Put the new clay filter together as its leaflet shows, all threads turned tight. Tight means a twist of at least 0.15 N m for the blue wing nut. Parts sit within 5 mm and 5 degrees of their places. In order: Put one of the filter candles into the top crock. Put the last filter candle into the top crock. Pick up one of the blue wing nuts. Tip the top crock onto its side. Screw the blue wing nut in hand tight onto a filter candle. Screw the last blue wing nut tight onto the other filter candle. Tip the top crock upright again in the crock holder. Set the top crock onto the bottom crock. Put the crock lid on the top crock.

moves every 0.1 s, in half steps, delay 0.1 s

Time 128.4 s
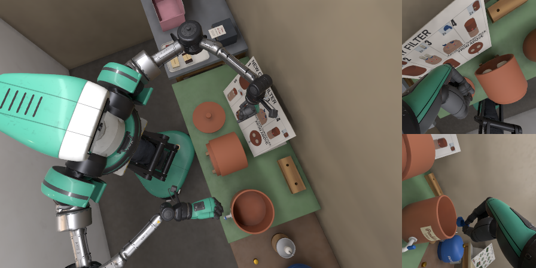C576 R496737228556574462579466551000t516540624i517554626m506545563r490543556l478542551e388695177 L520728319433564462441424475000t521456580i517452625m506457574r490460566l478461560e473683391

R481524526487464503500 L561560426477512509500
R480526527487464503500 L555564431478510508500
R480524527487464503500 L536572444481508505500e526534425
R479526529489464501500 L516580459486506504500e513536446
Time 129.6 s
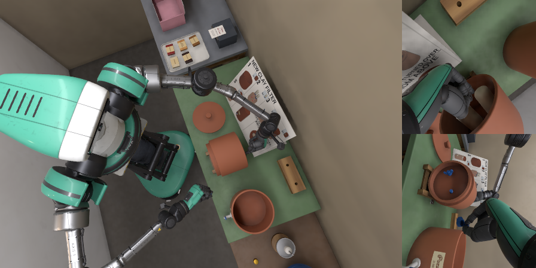C576 R486752245575566495517489598000t516540624i517554626m506545563r490543556l478542551e388685177 L530771292422547458448415501000t521456580i517452625m506457574r490460566l478461560e483706353

R487516515493474496500 L500520490
R487516515508480496500
R488518518525488495500 L500500500
R488518518534494494500
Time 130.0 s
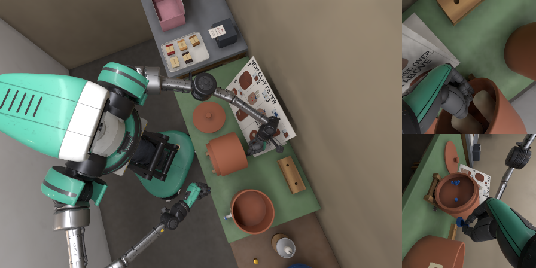C576 R484755248577564506503488599000t516540624i517554626m506545563r490543556l478542551e390682177 L530774291423547458448415501000t521456580i517452625m506457574r490460566l478461560e482707351

R485522518535494490500
R484524523532490483500
R482528524529488477500
R483528527526488472500
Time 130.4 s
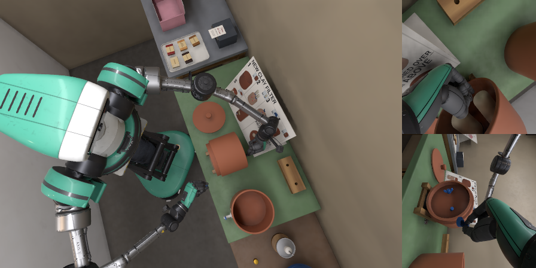C576 R481759253581553524495466594000t516540624i517554626m506545563r490543556l478542551e385697177 L530774291423547458448415501000t521456580i517452625m506457574r490460566l478461560e482707351

R483528527523490469500
R483528527521492468500
R484526526520496467500
R487524525517498464500
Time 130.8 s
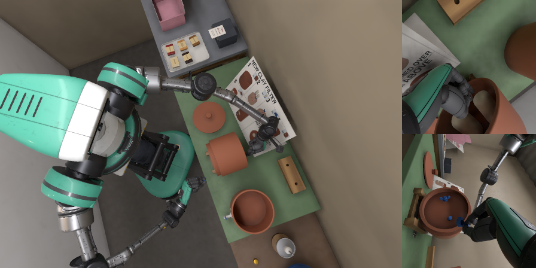C576 R478764259588531536481455587000t516540624i517554626m506545563r490543556l478542551e384711179 L530774291423547458448415501000t521456580i517452625m506457574r490460566l478461560e482707351

R488522524515502463500
R489522522514506465500
R491520521514508465500
R495518519509508464500
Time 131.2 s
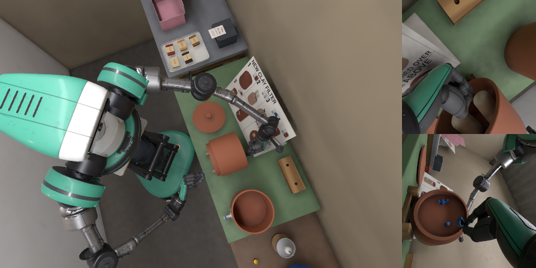C576 R476767264593505536471452583000t516540624i517554626m506545563r490543556l478542551e385722185 L531774291423547458448415501000t521456580i517452625m506457574r490460566l478461560e482707351

R496516517508510462500
R497514516507510464500
R500512516504510464500
R501510514499508463500
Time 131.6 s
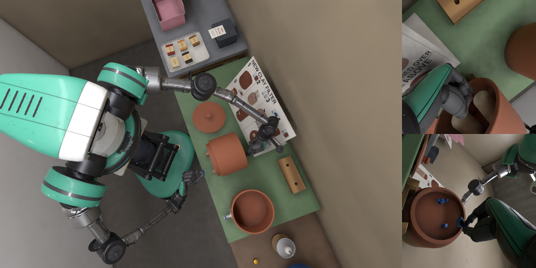C576 R475769267593479530464456582000t516540624i517554626m506545563r490543556l478542551e387733193 L530774291423547458448415501000t521456580i517452625m506457574r490460566l478461560e482707351

R505506509497506469500
R508504506497504479500t500509497i501488496
R515500507497502487500
R521500509
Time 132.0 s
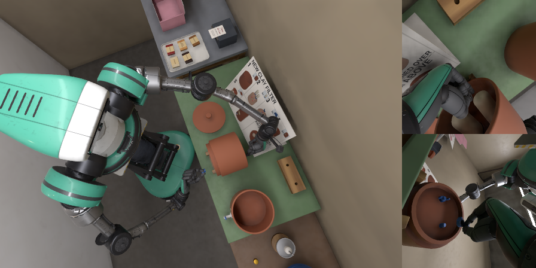C576 R476770269588462527459465584000t515540624i516554626m506545563r490543556l478542551e391739200 L530774291423547458448415501000t521456580i517452625m506457574r490460566l478461560e482707351

R526498509
R524500509
R515500507
hold
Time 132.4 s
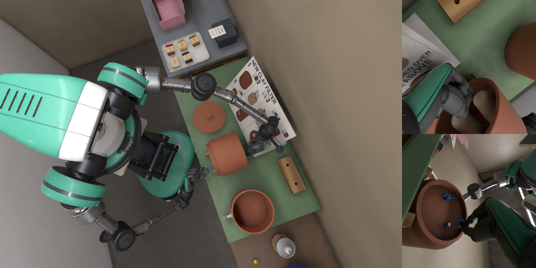C576 R481770271588461527459466584000t515540624i516554626m506545563r490543556l478542551e394740203 L531774291423547458448415501000t521456580i517452625m506457574r490460566l478461560e482707351

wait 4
R498500499
hold
hold
R500500500
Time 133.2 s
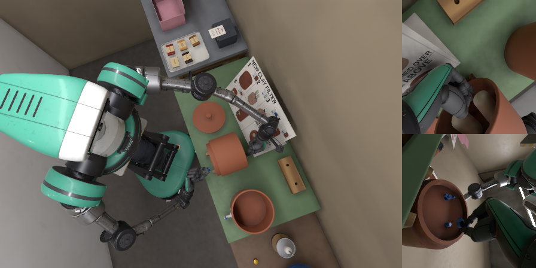C576 R481770270588461527459466584000t515540624i516554626m506545563r490543556l478542551e394740203 L530774291423547458448415501000t521456580i517452625m506457574r490460566l478461560e482707351

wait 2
L494502498
L488508493
L482514490
L480516489
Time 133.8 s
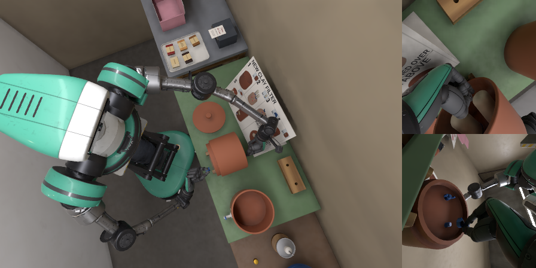C576 R481770270588461527459466584000t515540624i516554626m506545563r490543556l478542551e394740203 L529775290423547458448415501000t521456580i517452625m506457574r490460566l478461560e482708352

L484512492
L489506494
hold
L494500498
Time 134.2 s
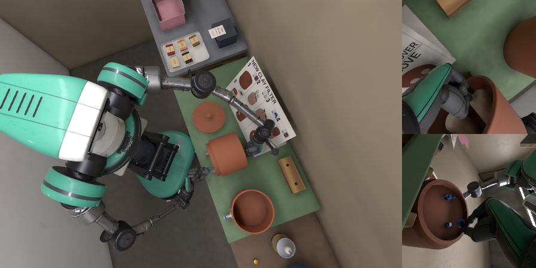C576 R481770271588461527459466584000t515540624i516554626m506545563r490543556l478542551e394740203 L526777288423547458448415501000t521456580i517452625m506457574r490460566l478461560e482709354

L494496498
L493490499
L496484502
L496482502
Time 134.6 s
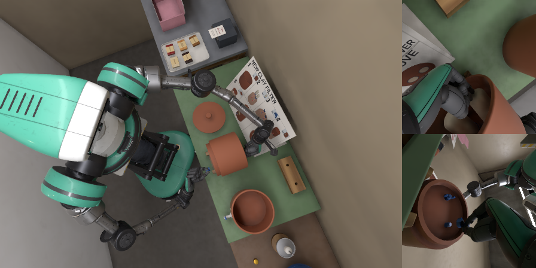C576 R481770270588461527459466584000t515540624i516554626m506545563r490543556l478542551e394740203 L525776288423547458448415500000t521456580i517451625m506457574r490460566l478461560e482708357

L496482499i500501500
L494482501
L494482501499500502500
L494482501i500502499
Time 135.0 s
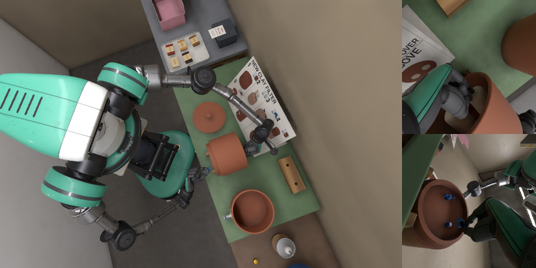C576 R481770270588461527459466584000t515540624i516554626m506545563r490543556l478542551e394740203 L525773289423548458447415500000t521456580i517452625m506457574r490460566l478461560e482707359

L496486499
hold
hold
hold
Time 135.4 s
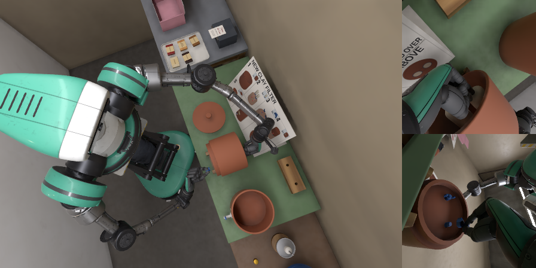C576 R481770271588461527459466584000t515540624i516554626m506545563r490543556l478542551e394740203 L524771289422547458448415501000t521456580i518454624m506457574r490460566l478461560e482706360

R503500503500498500500
R507500504 Li500498501
R513500503500496500500
R515502504500494500500 L496500499
R515502504500494500500 Li500499500
